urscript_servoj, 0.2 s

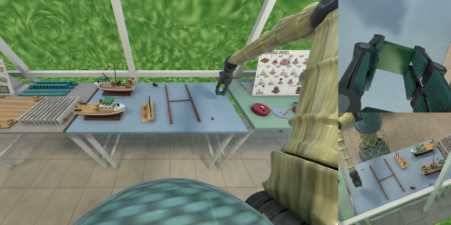R joints 135 30 -1 83 -26 -51 13, 804 -539 891, 0 0 -100, -32 -95 0, 39. Torso joints 557. Base. Camera 130 -14 1408, 70 -12 -71, -16 -99 0
servoj([2.3599, 0.5270, -0.0141, 1.4427, -0.4591, -0.8938, 0.2305])
rq_move(165)
set_torso([0.557])
set_base([0.000, 0.000, 0.0000])

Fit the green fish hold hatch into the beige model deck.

servoj([2.3572, 0.5251, -0.0131, 1.4406, -0.4590, -0.8945, 0.2314])
rq_move(188)
set_base([0.000, 0.000, 0.0400])
